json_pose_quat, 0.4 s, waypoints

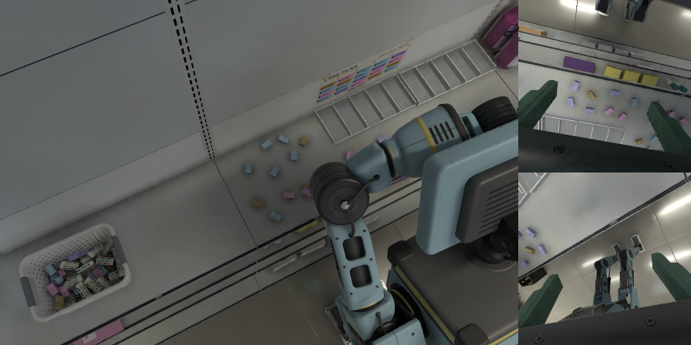R 317 -387 1169, 10 34 -93, -30 -89 -36, 110. L 294 -55 1238, 0 0 -100, 0 100 0, 110. Base. Camera 177 485 2136, 30 -16 -94, -44 -90 1
{"right": {"position": [0.317, -0.387, 1.169], "rotation": [0.179, -0.971, 0.158, -0.025], "gripper": 0.110}, "left": {"position": [0.294, -0.055, 1.238], "rotation": [0.000, -0.001, 1.000, 0.000], "gripper": 0.110}, "base": [0.000, 0.000, 0.000]}

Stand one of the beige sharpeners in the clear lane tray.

{"right": {"position": [0.371, -0.246, 1.159], "rotation": [0.073, -0.992, 0.043, -0.094]}}
